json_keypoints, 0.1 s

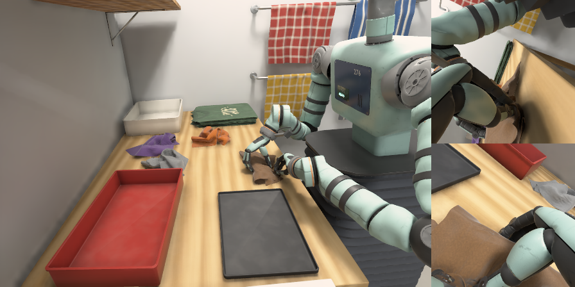R 381 -39 796, -1 24 -97, 100 4 0, 53, tips 13 -11 103, 18 54 105, 3 55 105. L 312 3 800, 36 -47 -81, 13 88 -46, 0, tips 11 -36 103, 15 -46 105, 4 -45 104. Base. Camera 551 714 1258, -4 -90 -43, -100 7 -5
{"right": {"points": [382.6, -67.9, 912.2, 344.7, -40.3, 795.9, 417.6, -37.1, 795.8], "thumb": [12.8, -10.9, 102.8], "index": [18.2, 54.2, 105.0], "middle": [3.1, 54.9, 105.1]}, "left": {"points": [269.0, 60.1, 896.9, 312.9, 12.0, 795.6, 310.2, -5.6, 804.8], "thumb": [10.5, -36.4, 102.9], "index": [15.0, -45.5, 104.5], "middle": [3.8, -44.9, 104.4]}, "base": [0.0, 0.0, 0.000]}

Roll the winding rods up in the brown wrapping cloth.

{"right": {"points": [382.5, -67.9, 912.1, 345.4, -40.2, 795.7, 416.9, -37.2, 795.7], "thumb": [12.9, -10.9, 103.4], "index": [18.2, 54.0, 104.9], "middle": [3.1, 54.9, 105.0]}, "left": {"thumb": [15.8, -58.3, 91.6], "index": [16.6, -30.3, 97.3], "middle": [4.1, -37.8, 100.7]}, "base": [-0.1, 0.1, 0.000]}
